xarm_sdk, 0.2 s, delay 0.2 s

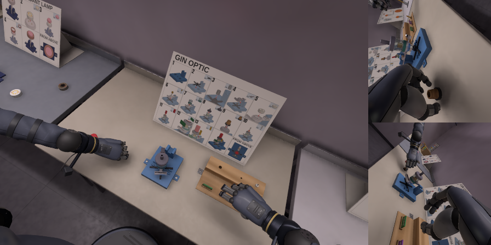R 455 -196 1032, 31 37 -87, 5 91 40, 24, tips 15 27 124, 24 66 126, 6 66 126, -10 40 66, -21 39 60. L 408 248 903, 48 13 -87, -26 97 0, 25, tips 15 -19 125, 15 -74 126, 6 -44 74, -10 -40 66, -21 -39 60. Camera 216 -89 1647, 53 22 -82, 53 -84 12
right.set_servo_cartesian([455.1, -195.7, 1032.3, 155.2, 15.5, 169.7])
right.set_gripper_position(211)
right.move_thumb(14.6, 27.2, 124.5)
right.move_index(23.6, 66.3, 125.7)
right.move_middle(6.3, 65.7, 125.8)
right.move_ring(-9.8, 40.4, 66.2)
right.move_little(-21.5, 39.1, 59.5)
left.set_servo_cartesian([407.9, 247.9, 903.2, -179.9, 29.8, -165.2])
left.set_gripper_position(219)
left.move_thumb(15.2, -19.3, 124.7)
left.move_index(15.5, -74.2, 125.6)
left.move_middle(6.1, -43.8, 74.2)
left.move_ring(-10.1, -40.2, 66.0)
left.move_little(-21.4, -39.2, 59.5)

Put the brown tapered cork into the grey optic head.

right.set_servo_cartesian([454.9, -195.9, 1032.4, 155.2, 15.5, 169.7])
right.set_gripper_position(207)
right.move_thumb(14.7, 27.1, 124.4)
right.move_index(23.6, 65.5, 125.2)
right.move_middle(5.7, 65.8, 125.8)
right.move_ring(-9.8, 40.4, 65.9)
right.move_little(-21.3, 39.1, 58.9)
left.set_servo_cartesian([410.1, 247.7, 900.7, -180.0, 29.9, -165.2])
left.set_gripper_position(143)
left.move_thumb(15.2, -26.3, 124.7)
left.move_index(15.5, -69.2, 125.6)
left.move_middle(6.0, -43.8, 74.8)
left.move_ring(-10.1, -40.4, 66.6)
left.move_little(-20.7, -39.3, 59.5)
